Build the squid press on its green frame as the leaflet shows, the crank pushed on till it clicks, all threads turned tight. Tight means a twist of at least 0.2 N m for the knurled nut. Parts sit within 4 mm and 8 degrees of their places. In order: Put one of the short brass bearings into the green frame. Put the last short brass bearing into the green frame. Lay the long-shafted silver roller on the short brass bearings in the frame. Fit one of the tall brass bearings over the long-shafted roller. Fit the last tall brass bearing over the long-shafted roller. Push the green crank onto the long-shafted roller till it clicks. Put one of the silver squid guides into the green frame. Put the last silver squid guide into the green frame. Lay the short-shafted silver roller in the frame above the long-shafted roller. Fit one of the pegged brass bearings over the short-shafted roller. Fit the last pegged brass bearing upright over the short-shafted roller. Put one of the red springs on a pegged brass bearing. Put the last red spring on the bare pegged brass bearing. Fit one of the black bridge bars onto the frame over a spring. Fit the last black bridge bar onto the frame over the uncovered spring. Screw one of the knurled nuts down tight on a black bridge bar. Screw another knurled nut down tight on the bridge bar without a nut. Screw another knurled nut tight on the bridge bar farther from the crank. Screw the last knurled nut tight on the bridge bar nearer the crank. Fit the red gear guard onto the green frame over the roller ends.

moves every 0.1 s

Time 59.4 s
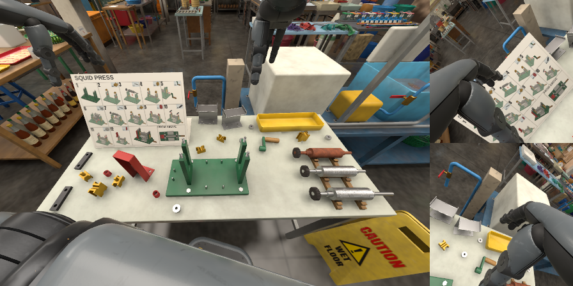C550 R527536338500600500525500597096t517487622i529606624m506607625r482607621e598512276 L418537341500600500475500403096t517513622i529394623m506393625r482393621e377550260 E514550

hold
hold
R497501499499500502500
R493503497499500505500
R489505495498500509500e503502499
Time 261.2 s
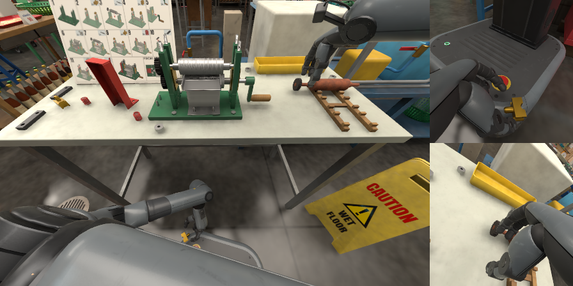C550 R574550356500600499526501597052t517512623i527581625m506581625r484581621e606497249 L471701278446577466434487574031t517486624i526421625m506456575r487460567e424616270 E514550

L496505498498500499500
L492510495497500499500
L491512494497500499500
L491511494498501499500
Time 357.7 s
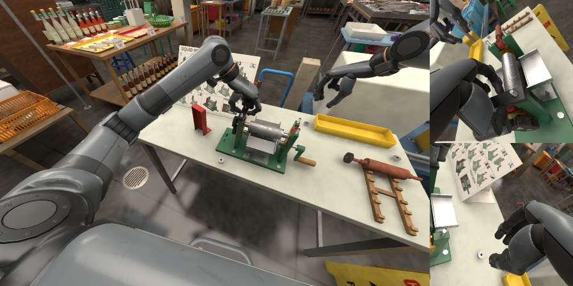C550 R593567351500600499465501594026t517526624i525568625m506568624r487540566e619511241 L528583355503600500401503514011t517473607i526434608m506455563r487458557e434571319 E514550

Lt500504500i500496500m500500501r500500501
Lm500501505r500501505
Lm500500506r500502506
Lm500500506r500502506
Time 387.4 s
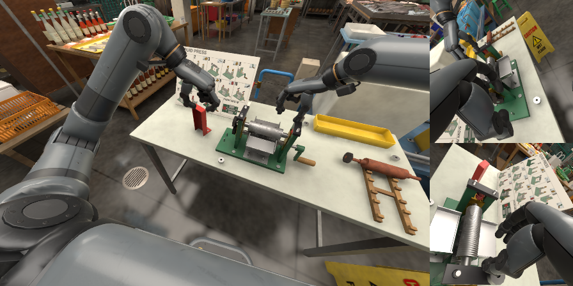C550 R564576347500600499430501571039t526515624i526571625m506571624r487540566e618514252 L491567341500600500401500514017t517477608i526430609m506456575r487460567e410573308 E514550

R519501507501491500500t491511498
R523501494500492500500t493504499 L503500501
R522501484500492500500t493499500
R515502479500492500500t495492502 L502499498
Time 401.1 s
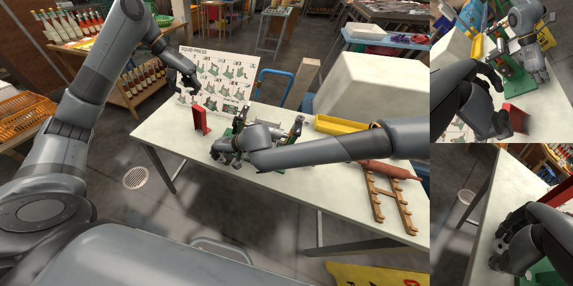C550 R509623329500600500423501563028t517525623i526569625m506569624r487540566e602534282 L477567363500600499401500513017t517477608i526430609m506456575r487460567e409566309 E514550

Rt500505500i500495500m500495500
Rt501504499i500499499r500500499
Rt501510497i500496498m500498498r500500497
Rt502516495i499492498m500494497
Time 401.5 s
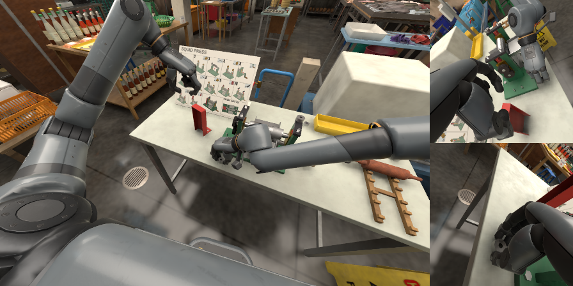C550 R509623329500600500423501563019t517530623i525566624m506565624r487540565e602534282 L477567363500600499401500513017t517477608i526430609m506456575r487460567e409566309 E514550

Rm500494498r500500497
Ri499490498r500500497
Rt501510498i499491498m500496499r500500497
Rt501507498i499493498m500497499r500500497
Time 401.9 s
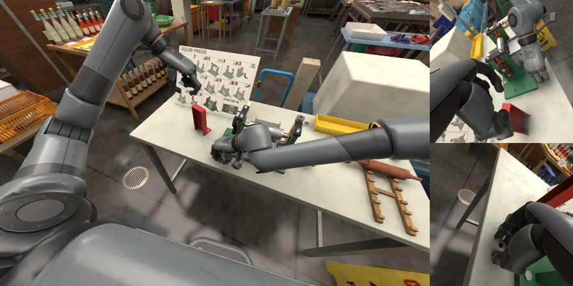C550 R509623329500600500423501563017t517531622i525566625m506564623r487540561e602534282 L477567363500600499401500513017t517477608i526430609m506456575r487460567e409566309 E514550

Rt501508498r500500497
hold
R500498500r500501498
R500490500
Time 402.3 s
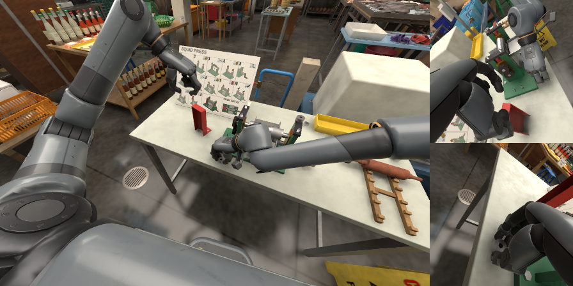C550 R509622329500600499423501563017t516531623i525566624m506563623r487541558e602534282 L477567363500600499401500513017t517477608i526430609m506456575r487460567e409566309 E514550

R500480500
R500466500t502510498r500501499
R500456500
R500449501t502511497i499492498m500496499r500501499
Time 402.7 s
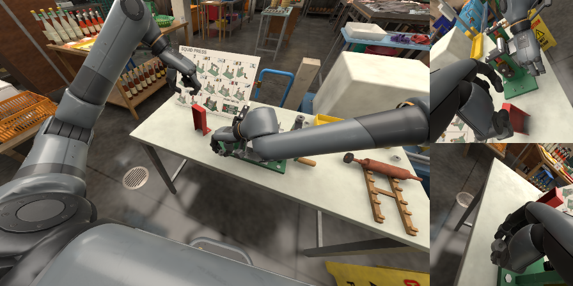C550 R509607330500600500423500563017t517531623i525566624m506563623r487542557e602523278 L477567363500600499401500513017t517477608i526430609m506456575r487460567e409566309 E514550

R502448503t501510497i499493498m500497499e494454481
R507449507500497499500e494460480
R512450513500494499500i499492498m500496499e500474481
R517453517499492500500t502512497i499491498
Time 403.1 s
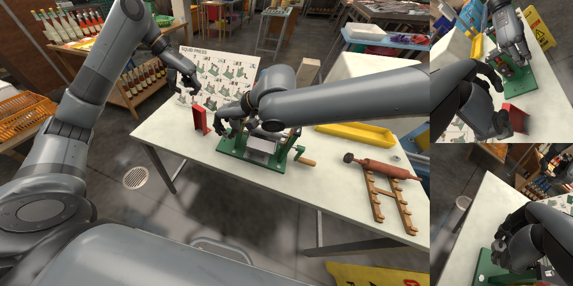C550 R513585334501600500419501559017t516531623i525566624m506563623r486543556e601508271 L477567363500600499401500513017t517477608i526430609m506456575r487460567e409566310 E514550

R520455520499490500500t502511497i499492498
R521458521499489500500t502512497i499491498
R521460521499489500500t502511497i499492498
R520474519499490500500t502512496
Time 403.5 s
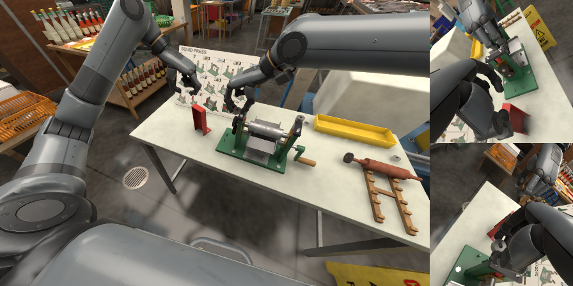C550 R521567343500600499411500545017t517531623i525565625m506563623r486543556e604511269 L477567363500600499401500513017t517477608i526430609m506456575r487460567e409566309 E514550

R518492517500491500500t502514496i499491497m500495498e500509507
R511508511t502515495i499490497
R504514505t502516496i499489497m500494498
R501511501t502513496i499491497m500495498
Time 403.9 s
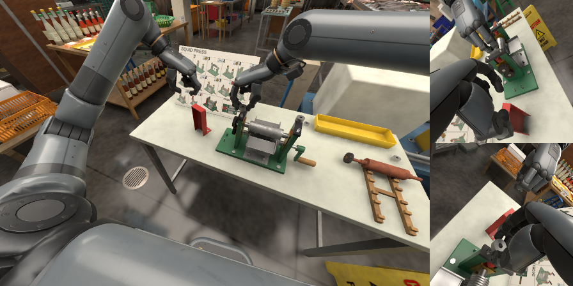C550 R525571347500600499408500540016t516531623i525565625m506563623r486543556e605514271 L477567363500600499401500513017t517477608i526430609m506456575r487460567e409566309 E514550

Rt502510498i499492498m500496499
hold
hold
R500504499t501511497
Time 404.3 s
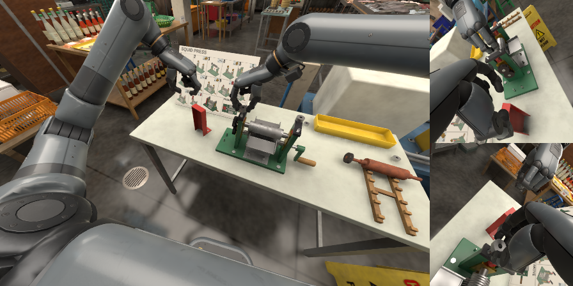C550 R526571347500600499408500540017t517530623i525565625m506562624r486543556e605515271 L477567363500600499401500513017t517477608i526430609m506456575r487460567e409566309 E514550

R501508498
R501510498
R500509499500502500500
R500505500500516500500
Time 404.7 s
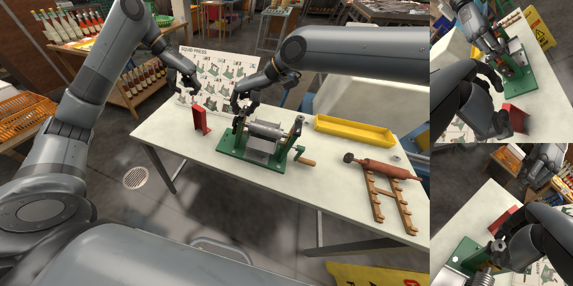C550 R526575346500600499410501544017t516530623i525565625m506562624r486543556e605516271 L477567363500600499401500513017t517477608i526430609m506456575r487460567e409566309 E514550

R499501500500530500500e492468484
R500500499501537500500t502513496i499492498
R500500499501538500500
R499501500500538500500t503514496i499491498m500495498
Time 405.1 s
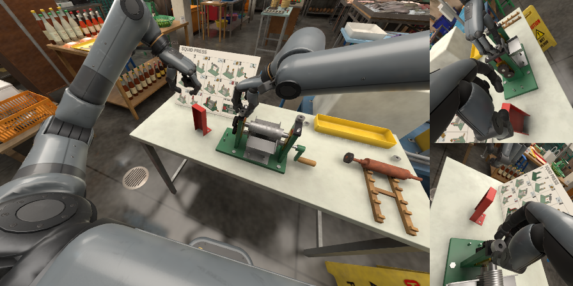C550 R526575346500600500445501584017t516531623i525565625m506563624r486543556e601502264 L477567363500600499401500513017t517477608i526430609m506456575r487460567e409566310 E514550

R500501500500540500500t503516495i499490497m500494497
R500501500500545500500
R499501500500551500500
R499500500500555500500e459484515
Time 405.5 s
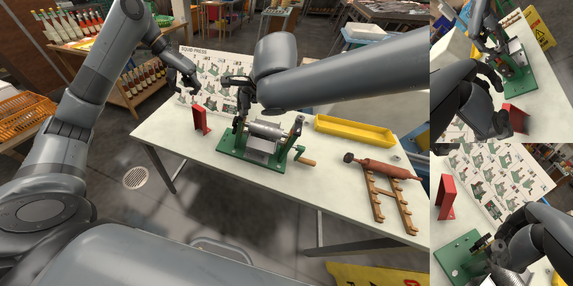C550 R526575346500600499501501600016t516531623i525565625m506562623r486543556e591494266 L477567363500600499401500513017t517477608i526430609m506456575r487460567e409566310 E514550

R500500500500552500500
R500500500500533499500
R500500500500513499500
Rt503514496i499491497m500496498
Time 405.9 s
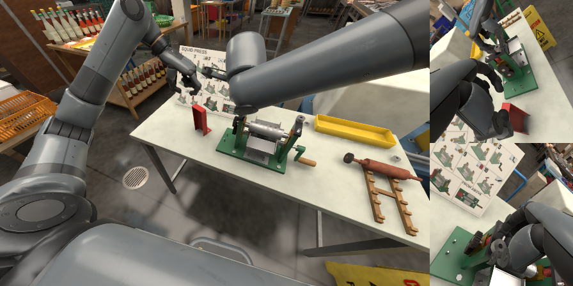C550 R526575346501600500550500587016t516531623i525565625m506562623r486543556e579491270 L477567363500600499401500513017t517477608i526430609m506456575r487460567e409566309 E514550

Rt503512497i499492498m500496499
Rt502508498i500494498m500498499
Rt500503500i500498500m500499500
Rt499500500i500501500m500501500
Rt500499500i500501500m500501500
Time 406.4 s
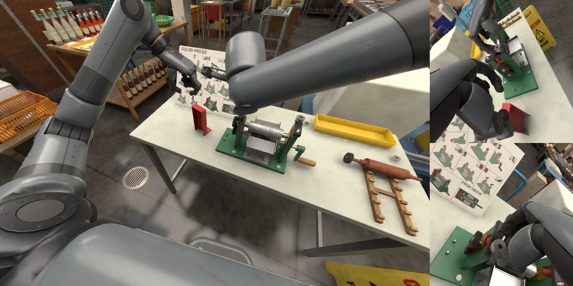C550 R526575346501600500549500587019t516529624i525566625m506563624r486543556e579491270 L477567363500600499401500513017t517477608i526430609m506456575r487460567e409566309 E514550

R500501499500497500500t500499500i500502500m500502500
R500501500500478500500t500498500i500502500m500503500e519503492
R500500500500456500500t500495500i500504500m500505500r500499502
R501499499500446501500m500506501r500499505e544514484
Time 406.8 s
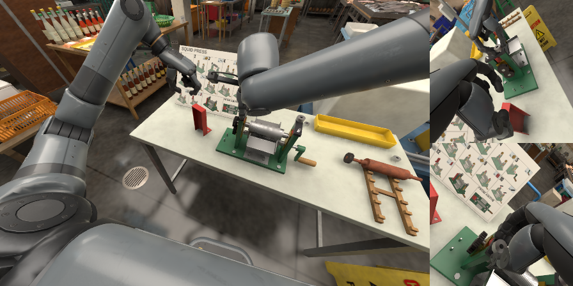C550 R526575346501600499529500596023t516527624i525568625m506566624r486542556e587493267 L477567363500600499401500513017t517477608i526430609m506456575r487460567e410566309 E514550

R502500499500447501500t501497500r500499505
R501499500500452500500r500499506
R500499501500457500500t501499500r500499505
R499499502500460501500r500499504e522529506
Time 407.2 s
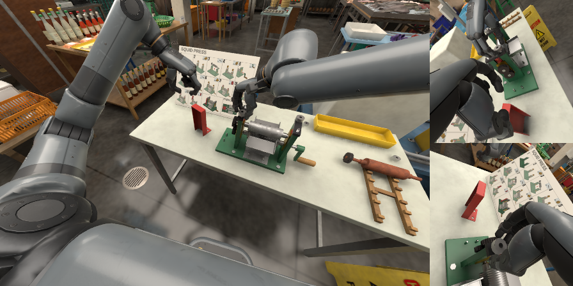C550 R526575346501600499449501586031t517524624i526571625m506571625r487541564e599500264 L477567363500600499401500513017t517477608i526430609m506456575r487460567e409566309 E514550

R500500501500461501500e525545514
R502500500500459500500r500500501e521554520
R499500499500464500500e511547520
R490500498500480500500 L500500500
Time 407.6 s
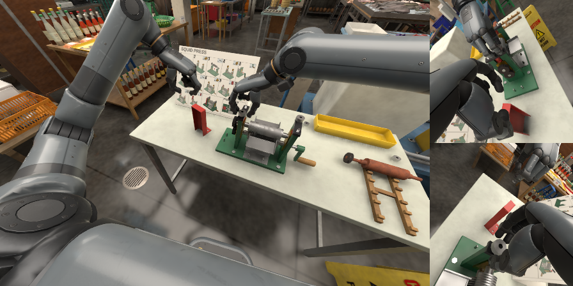C550 R525575346500600499414501550031t517523624i526571625m506571625r487540566e607519271 L477567363500600499401500513017t517477608i526430609m506456575r487460567e409566309 E514550

R481500498
R477500502
R478500508t501505499
R484501516t499510499
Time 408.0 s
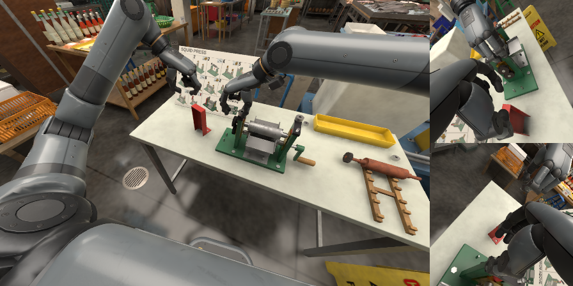C550 R517575347501600499409501541041t520513624i526571625m506571625r487540566e603521277 L477567363500600499401500513017t517477608i526430609m506456575r487460567e409566310 E514550

R494501521t497513499 L499502502500500500500
R507501520t494512499 L499502503
R518501513t492507499 L501501503
R524502500t493502499
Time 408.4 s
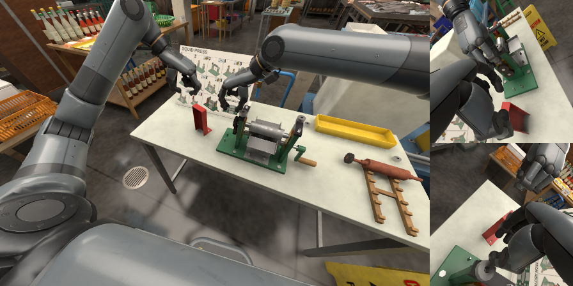C550 R518575352501600499409501541025t519529623i526571625m506571625r487540566e602523279 L477567363500600499401500513017t517477608i526430609m506456575r487460567e410566309 E514550

R523501490t495498500
R517501483t497492501 L501499498
R507501481t500489502e510493487
R494501484t504491502e503493494
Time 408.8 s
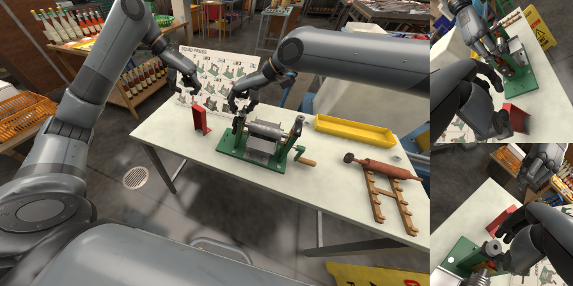C550 R525575348500600500409500541028t511526623i526571625m506571625r487540566e606522273 L477567363500600499401500513017t517477608i526430609m506456575r487460567e409566309 E514550

R483500491t505494501 L499499499
R477500501t504497500
R478500510t505502500
R483500516t503509500 L498501500
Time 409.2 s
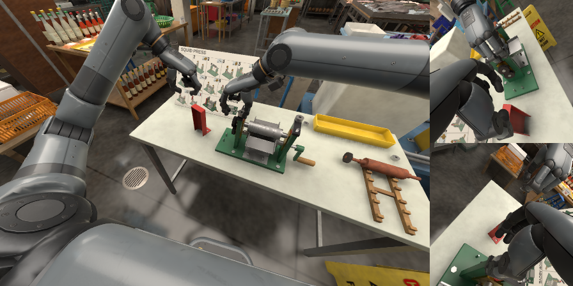C550 R518576346501600499409501541044t517511624i526571625m506571625r487540566e603522277 L477567363500600499401500513017t517477608i526430609m506456575r487460567e409566310 E514550

R492500519t499515499
R505501519t496518499 L498501502
R517501515t490516498
R526502504t490507499e511501491 L503501503
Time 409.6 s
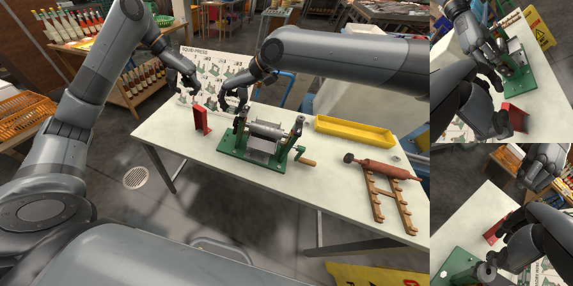C550 R518575352501600499409501541024t522530623i526571625m506571625r487540566e602523279 L477567363500600499401500513017t517477608i526430609m506456575r487460567e410566309 E514550

R526502492t492499500e514497486
R519501484t495492501e515497484 L503499498
R508501480t499487503e512499487
R495501482t502486503e505498494
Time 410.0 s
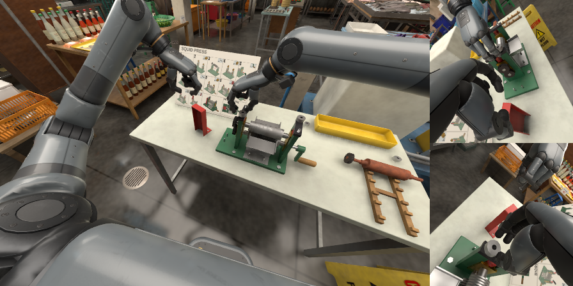C550 R525575349501600500409501541022t510532621i526571625m506571625r487540566e607522273 L477568363500600499401500513017t517477608i526430609m506456575r487460567e409566309 E514550

R484500490t505491502e496497503
R476500501t506496501e488497511 L498499500
R477501510t505500500e484498514
R483501516t504509499e485502514 L497501501
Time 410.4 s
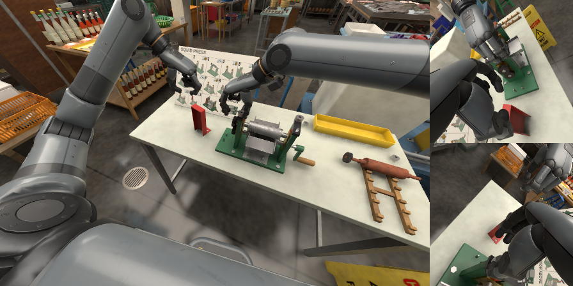C550 R517576347501600499409501541047t518507624i526571625m506571625r487540566e603521277 L477567363500600500401500513017t517477608i526430609m506456575r487460567e409566310 E514550

R493501519t500516499e489504511
R505501519t497521499
R516501515t493519498
R525502508t489516498
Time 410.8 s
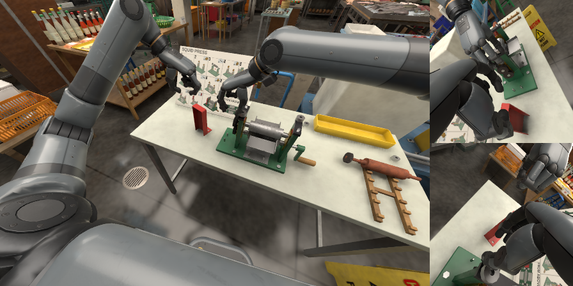C550 R517575351501600499409501541032t530522624i526571625m506571625r487540566e602522280 L477567363500600500401500513017t517477608i526430609m506456575r487460567e409566310 E514550

R527502497t490504499 L504501502
R522502486t489495501
R512502481t491485504 L503498498
R499503482t495476506 L503498498
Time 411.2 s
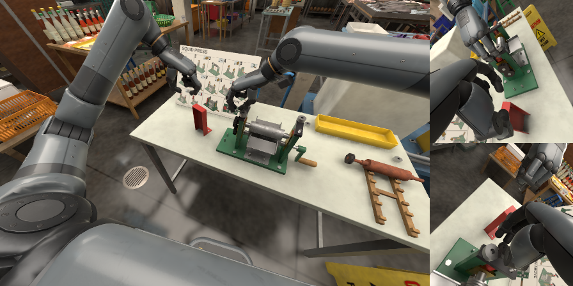C550 R524575348500600500409500541007t511547616i526571625m506571625r487540566e607523273 L477567363500600499401500513017t517477608i526430609m506456575r487460567e410566309 E514550

R489503486t498471507
R482506493t503470506e490496508
R481507500t509474505 L499499498
R485508507t514480505 L497499498
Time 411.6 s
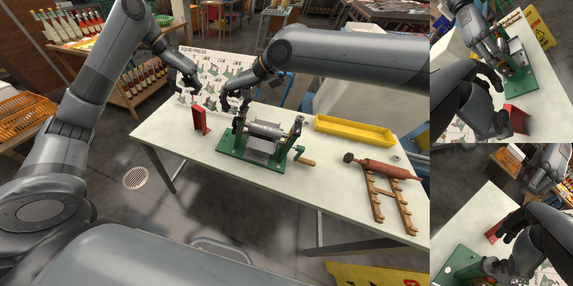C550 R518574349501600501408500540033t500522621i526571625m506571625r487540566e603521277 L477567363500600499401500513017t517477608i526430609m506456575r487460567e409566310 E514550

R494508510t518487504
R506509509t519494503
R516510504t520500502 L500500501
R522511496t518502501
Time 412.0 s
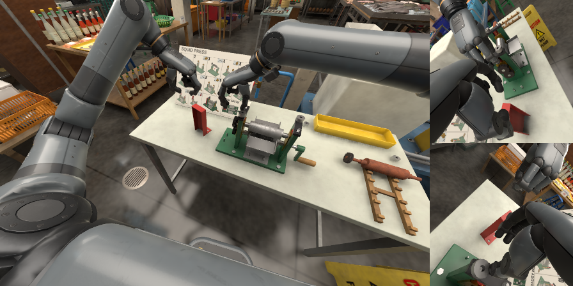C550 R517573353502600501408501540041t512513624i526571625m506571625r487540566e601522279 L477567363500600499401500513017t517477608i526430609m506456575r487460567e409566309 E514550

R523511489t515501501 L501500500
R519511481t512500501
R508506479t508504500e515497484
R494500484t495506499e505493492 L500499499
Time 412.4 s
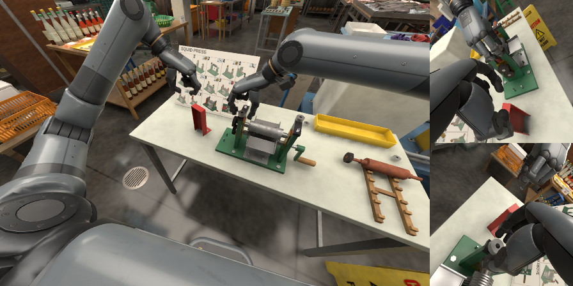C550 R525576347501600500409501540037t528517625i526571625m506571625r487540566e607523273 L476567363500600499401500513017t517477608i526430609m506456575r487460567e409566309 E514550

R482500491t491506499e495494502
R475500502t490504499
R477500511
R485500519
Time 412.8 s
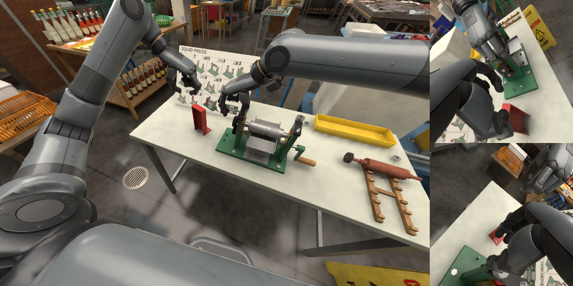C550 R516576346501600499409501541033t520521624i526571625m506571625r487540566e603521277 L477567363500600499401500513017t517477608i526430609m506456575r487460567e409566310 E514550

R496500522t496502500
R511501520t495502500
R521501511t497500500
R526500499e514500488
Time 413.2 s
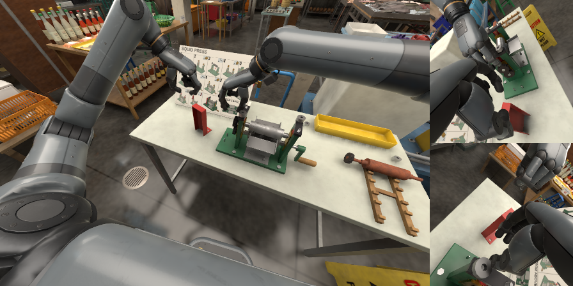C550 R519576354501600499409501541030t516525624i526571625m506571625r487540566e601524279 L477567363500600499401500513017t517477608i526430609m506456575r487460567e409566309 E514550

R524499488t501498500
R515499480
R506499481
R502500490
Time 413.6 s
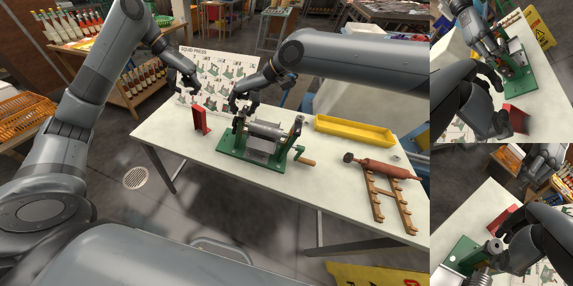C550 R526576347501600500409501541031t516523624i526571625m506571625r487540566e607523273 L477567363500600499401500513017t517477608i526430609m506456575r487460567e409566310 E514550

hold
hold
hold
R490499496
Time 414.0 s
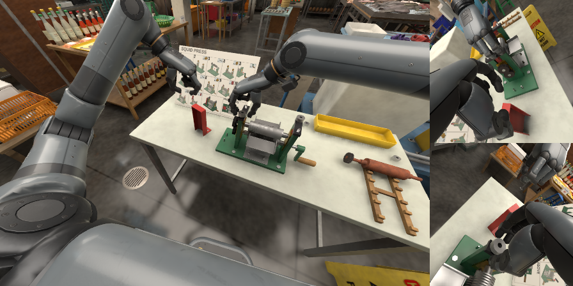C550 R526576347501600500409501541031t517523624i526571625m506571625r487540566e608523272 L477567363500600499401500513017t517477608i526430609m506456575r487460567e409566309 E514550

R481499495
R477500500
R476500507e485497513
R480500515t500509499e483498515
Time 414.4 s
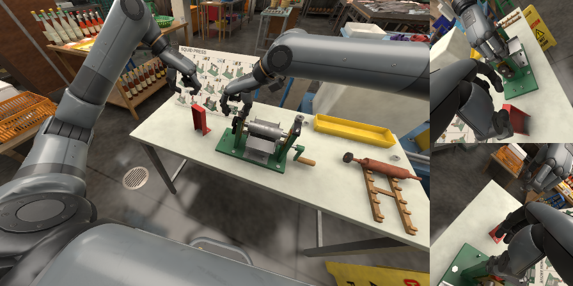C550 R517576347501600499409501541041t519513624i526571625m506571625r487540566e603522277 L477567363500600500401500513017t517477608i526430609m506456575r487460567e409566310 E514550

R487500521t498513499
R503501522t494512498
R517501517
R525500503t499499500
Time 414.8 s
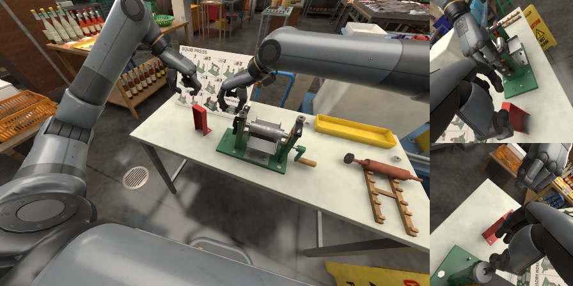C550 R518577353501600499409501541028t516527623i526571625m506571625r487540566e601524279 L477568363500600499401500513017t517477608i526430609m506456575r487460567e409566309 E514550

R525498490t500497501
R518499482t501496501
R508500478t501496501e513494484
R494500481t502497500
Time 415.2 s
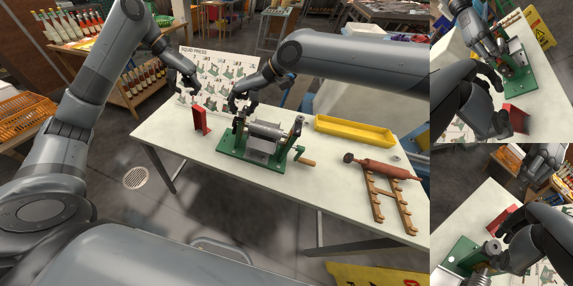C550 R525576349501600500409501541031t516524624i526571625m506571625r487540566e607523273 L477567363500600499401500513017t517477608i526430609m506456575r487460567e409566309 E514550

R483499487t501499500
R476500498
R475500508t500502500
R481500517
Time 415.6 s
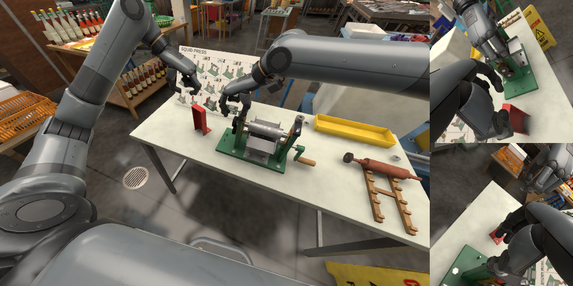C550 R517576346501600499409501541035t519519624i526571625m506571625r487540566e603522277 L477567363500600499401500513017t517477608i526430609m506456575r487460567e409566310 E514550

R491500523t498505499
R506501521t497504499
R518501514t498501500e502503500
R525499502t500499500e511500491
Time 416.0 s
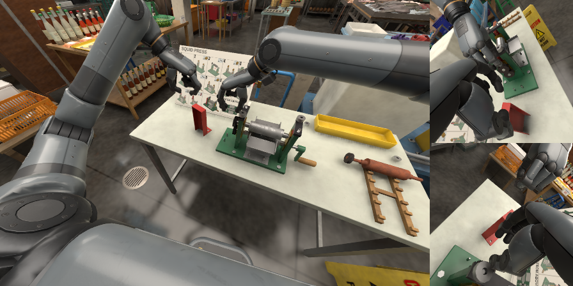C550 R518576353501600499409501541030t516524623i526571625m506571625r487540566e600524280 L477567363500600499401500513017t517477608i526430609m506456575r487460567e409566309 E514550

R525499491e517499485
R518499482
R509499479t502497501
R502499486
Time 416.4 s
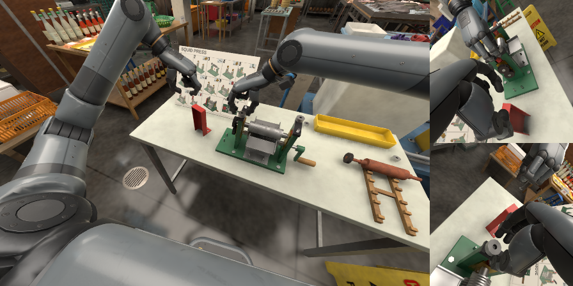C550 R525576348501600500409501541031t517523623i526571625m506571625r487540566e607523273 L477568363500600499401500513017t517477608i526430609m506456575r487460567e409566309 E514550

R500500495
Rt500501500
hold
Rt499504500i500497500m500497500
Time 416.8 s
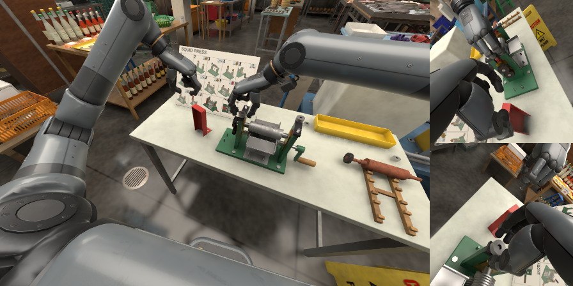C550 R525576347501600499409501541032t517523624i526571625m506571625r487540566e608523273 L477568363500600499401500513017t517477608i526430609m506456575r487460567e409566309 E514550

Rt500509500i499491500m500491500
R500500499500501500500t500512500i499488500m500488500
R500500500t501510497i500495498m500495498
Rt502523492i499490496m500493496r500500497
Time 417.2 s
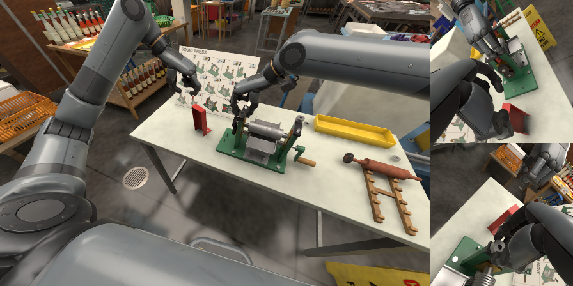C550 R525576347501600499409501542018t517529624i525564625m506562625r487540566e608523273 L477567363500600499401500513017t517477608i526430609m506456575r487460567e409566309 E514550

Rt505536483i499483493m500487492
R499499500500503500500t505538482i498481493m500486493r500500497
R499499500500512500500t506538482i498479492m500485493r500500497
R498499501501521500500r500500497
